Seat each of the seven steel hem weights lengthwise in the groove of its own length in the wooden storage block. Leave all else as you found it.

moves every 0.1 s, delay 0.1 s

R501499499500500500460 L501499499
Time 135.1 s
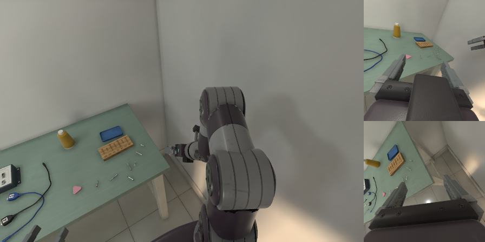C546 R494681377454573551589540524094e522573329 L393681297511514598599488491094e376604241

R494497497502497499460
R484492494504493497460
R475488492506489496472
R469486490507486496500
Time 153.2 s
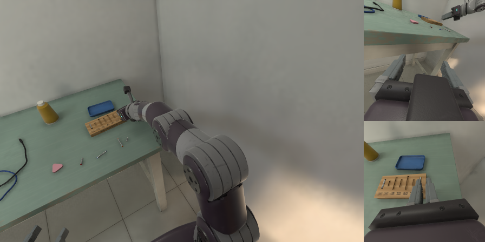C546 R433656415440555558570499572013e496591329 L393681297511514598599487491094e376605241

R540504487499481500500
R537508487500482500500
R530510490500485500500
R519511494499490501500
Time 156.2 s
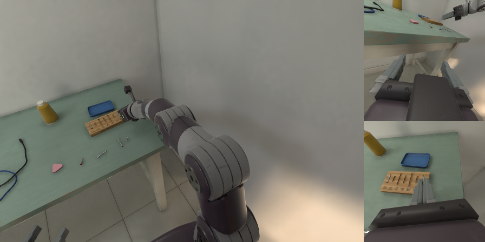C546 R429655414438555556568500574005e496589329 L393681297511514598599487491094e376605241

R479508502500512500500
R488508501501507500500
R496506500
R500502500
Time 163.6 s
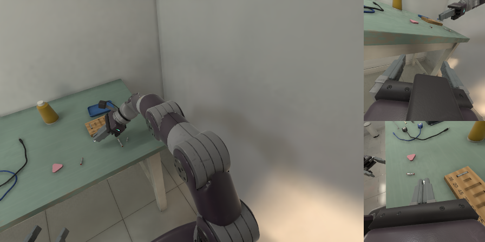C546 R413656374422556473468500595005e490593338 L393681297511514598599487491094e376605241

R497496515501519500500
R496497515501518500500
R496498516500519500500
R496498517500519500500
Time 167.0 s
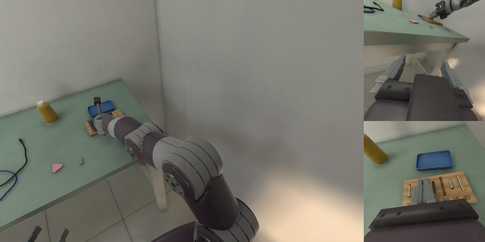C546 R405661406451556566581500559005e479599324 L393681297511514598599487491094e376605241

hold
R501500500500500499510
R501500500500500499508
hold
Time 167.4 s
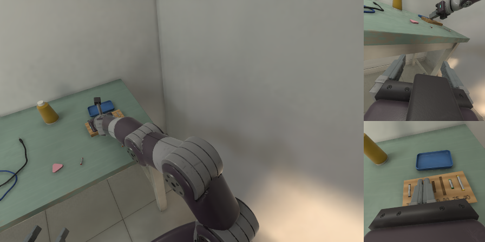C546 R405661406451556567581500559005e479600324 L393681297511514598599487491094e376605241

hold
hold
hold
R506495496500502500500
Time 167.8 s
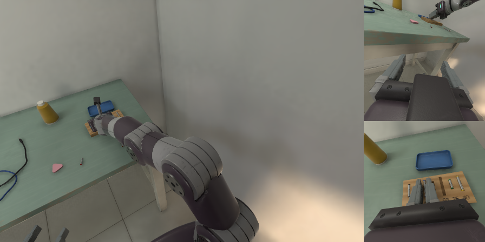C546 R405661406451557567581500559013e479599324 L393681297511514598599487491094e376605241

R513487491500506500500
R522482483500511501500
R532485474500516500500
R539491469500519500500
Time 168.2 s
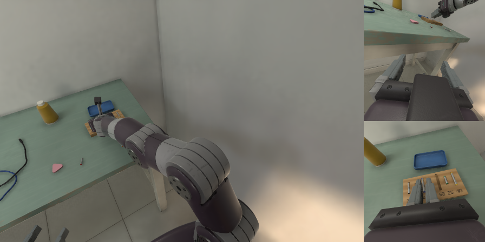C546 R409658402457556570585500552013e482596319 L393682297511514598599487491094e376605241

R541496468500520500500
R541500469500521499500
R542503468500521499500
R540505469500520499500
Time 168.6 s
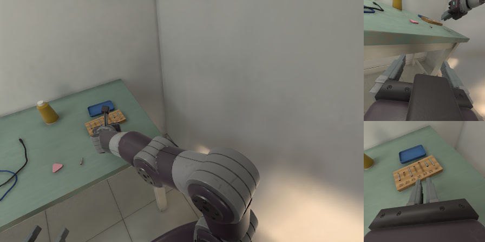C546 R425656389477556580596500528013e489593307 L393681297511514598599487491094e376605241

R536507472500518500500
R529508479500515500500
R519509487499510499500
R511507493
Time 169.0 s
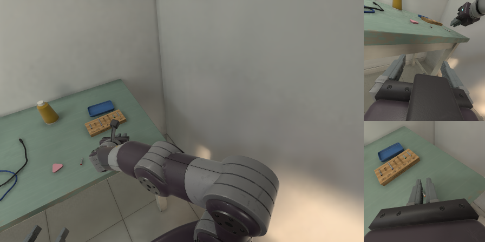C546 R440659378497556583600501504013e491588301 L393681297511514598599487491094e376605241

R505503497500502500500
hold
hold
hold
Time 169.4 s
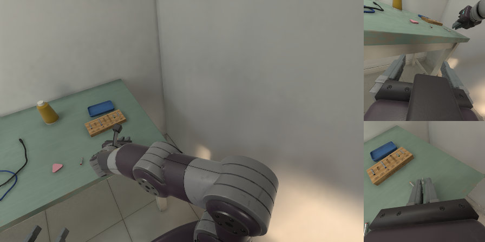C546 R442661376501556583600500499013e491588300 L393681297511514598599487491094e376605241

R498506509500501500504e492503508
R495512517e485506515
R496513517e487506515
R499509511e493504510
R502503505
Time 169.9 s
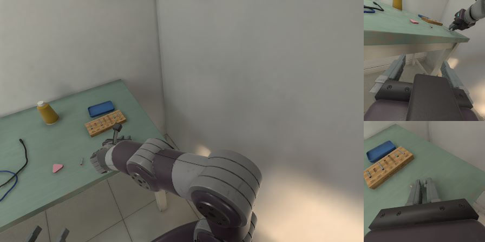C546 R441665381502557582600500498017e486591305 L393682297511514598599487491094e376606241

R502500501
hold
hold
R501499500500500500483
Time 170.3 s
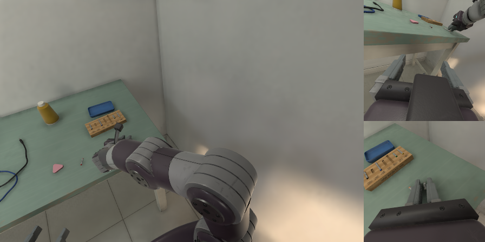C546 R441667383502556583600500498017e485591306 L393682297511514598599487491094e376606241

hold
hold
hold
R500498500
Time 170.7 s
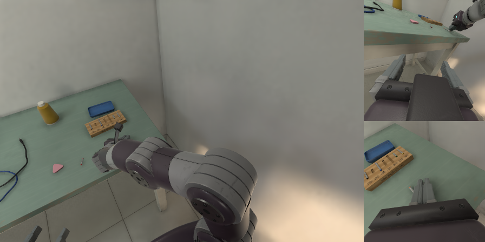C546 R441667383502556583600500498005e485591306 L393682297511514598599487491094e376606241

R496490502500498500500
R491481505500495500500
R481477510500490500500
R471479515500486500500
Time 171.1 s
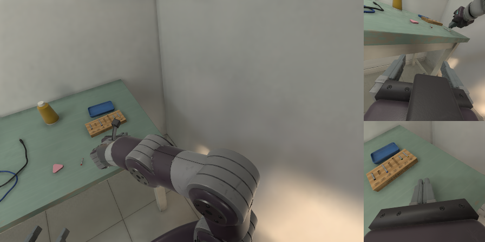C546 R438662384498556583600500503005e486589306 L393682297511514598599487491094e376606241

R466486517500483500500
R464490517500482501500
R463493517500482501500
R464496518500482501500
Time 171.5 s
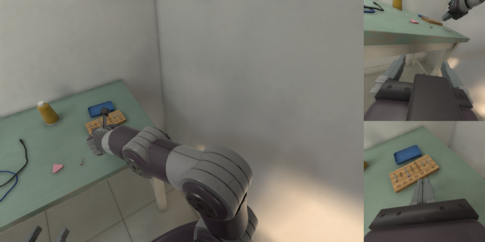C546 R423656391479557580597499526005e484588310 L393682297511514598599487491094e376606241

R464499518500482501500
R465502517500482501500
R469504514500484501500
R475506512500486501500
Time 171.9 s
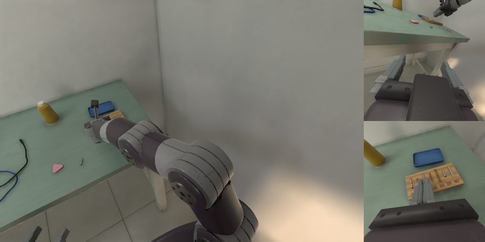C546 R408657399460557572587499549005e479591317 L393682297511514598599487491094e376606241

R483506508500490501500
R491507504500494501500
R497504502
hold
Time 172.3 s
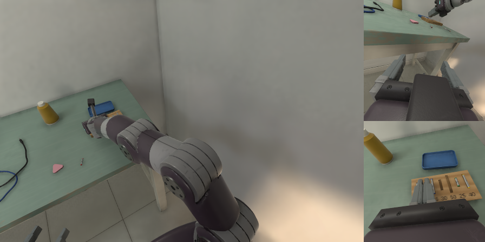C546 R401660402452557566581500559005e476595323 L393682297511514598599487491094e376606241

hold
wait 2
R501501499
R501504498
R501504499
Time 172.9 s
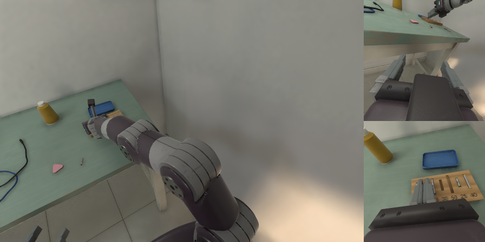C546 R401661402451557566581500559005e476596323 L393682297511514598599487491094e376606241

R502503499
hold
R501499500
hold
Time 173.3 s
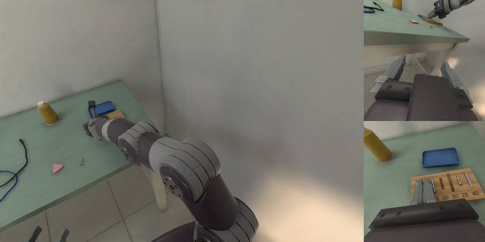C546 R401662401451557566581500559005e476597323 L393682297511514598599487491094e376606241

hold
R502499499500500500510
R502499499500500501508
R501498498
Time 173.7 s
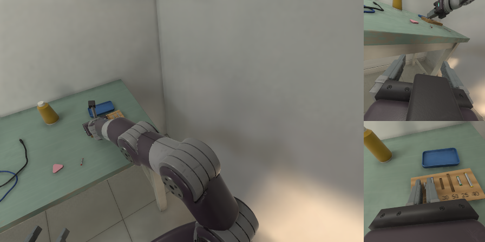C546 R401662401452557566581500559014e476597323 L393682297511514598599487491094e376606241

R502491492500502500500
R503485483500503500500
R503484469501504500500
R504489457501506500500
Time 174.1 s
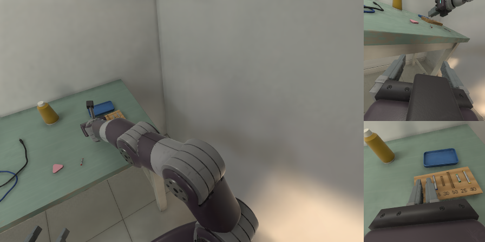C546 R401658397453556568582500557013e477594320 L393682297511514598599487491094e376606241

R505493450500508500500
R505497449500508500500
R505500449500508500500
R505502448500508500500
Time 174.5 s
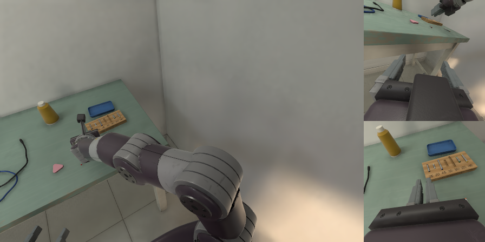C546 R403656376460555573588500548013e479590307 L393682297511514598599487491094e376606241

R505504449500508499500
R505507451500507499500
R505508458500506500500
R504508467500505500500
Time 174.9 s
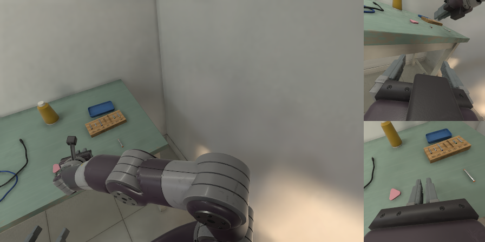C546 R405658354468555577592500538013e479588294 L393682297511514598599487491094e376606241

R503508478500504500500
R502508487
R502505494500501500500
hold
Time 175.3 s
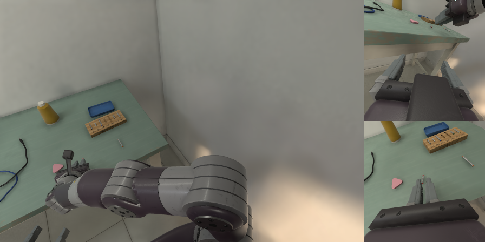C546 R405661348471555578594500535013e478589291 L393682297511514598599487491094e376606241

hold
R501499499
R500499500500500500505
R497502507
R493505513
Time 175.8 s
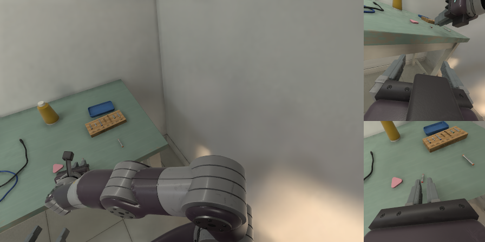C546 R405662348471555578594500535018e477590291 L393682297511514598599487491094e376606241

R490506516
R490506516500500500500
R494506514
R497506510
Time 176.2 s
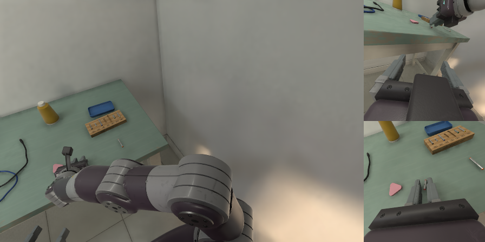C546 R401665355472555578594500534018e472594295 L393682297511514598599487491094e376606241

R499503505
hold
R501499499
hold
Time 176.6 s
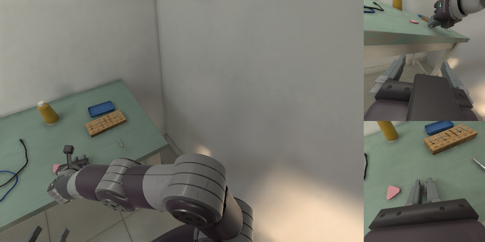C546 R400666356472555578594500534018e472596295 L393682297511514598599487491094e376606241

R501499500500500500482
hold
hold
hold
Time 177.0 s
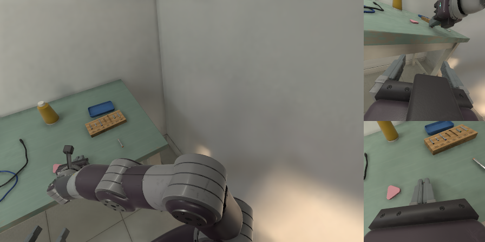C546 R400666356472555578594500534005e472596295 L393682297511514598599487491094e376606241

R502498500
R502490505500499500500
R503480513500498500500
R506477527500496501500
R508480539500494501500
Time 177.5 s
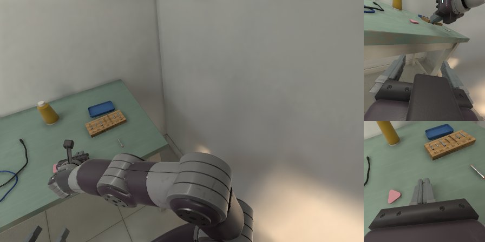C546 R401661360470555578593500536005e473593297 L393682297511514598599487491094e376606241

R509486546500493500500
R510489550500492500500
R510493551500492501500
R511496550500492501500
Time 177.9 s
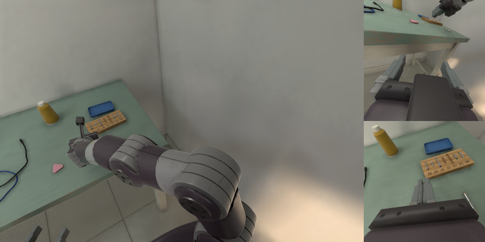C546 R404656380462556574589500546005e478589306 L393682297511514598599487491094e376606241

R511500550500492501500
R510502549500492500500
R509505542501493500500
R507506532501495501500
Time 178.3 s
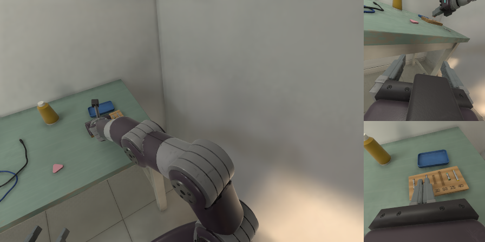C546 R408657401454556569583500555005e480592319 L393682297511514598599487491094e376606241

R505506521500497501500
R503506512
R502504504
hold
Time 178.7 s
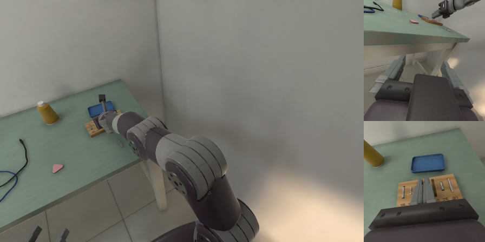C546 R409660409451556567581500559005e481596325 L393682297511514598599487491094e376606241

hold
R501499500
R501499500500499500500
hold
hold
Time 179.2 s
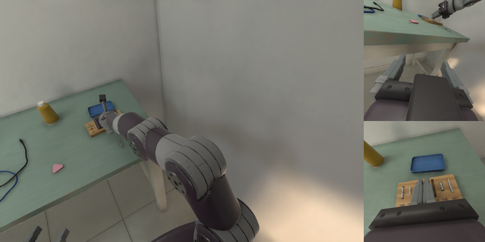C546 R409660409451555567581500559005e481596326 L393682297511514598599487491094e376606241

R501502499
R501504499
R501504500
R501503500
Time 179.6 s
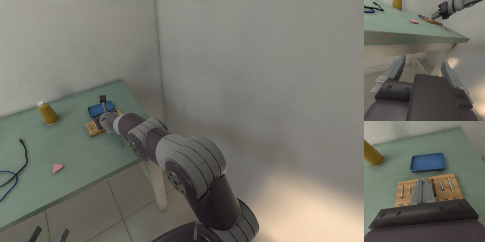C546 R409661409451556567581500559005e481598326 L393682297511514598599487491094e376606241

hold
hold
hold
R502499499500500500510
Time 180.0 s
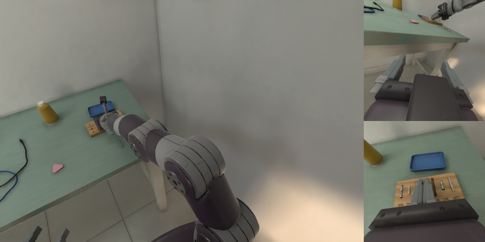C546 R409662409451555567581500559005e481598326 L393682297511514598599487491094e376606241

R502499499500500500508
R501499500
hold
R504495497500501500500
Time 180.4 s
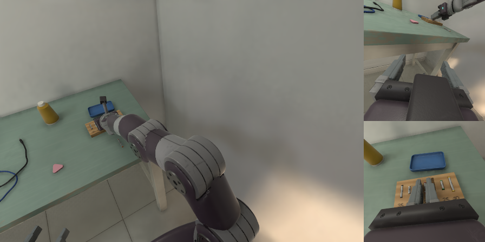C546 R409662409451556567581500559013e481598326 L393682297511514598599487491094e376606241

R509487490500502499500
R517483481500503497500
R525486470500503495500
R531492463500503495500
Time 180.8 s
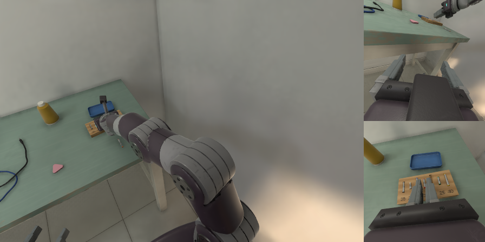C546 R414657403454557569582498557013e483593322 L393682297511514598599487491094e376606241

R534497460500502496500
R535501460
R534505460498499500500
R531507465497498501500
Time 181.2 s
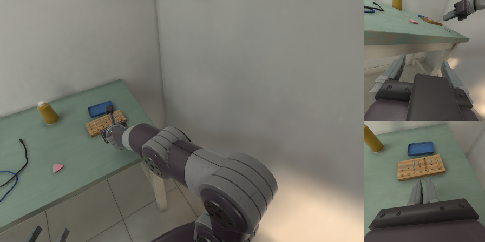C546 R427656387458558570583494555013e494586309 L393682297511514598599487491094e376606241

R527510471497498502500
R521514477496499502500
R512512486496499501500
R507507493497499500500
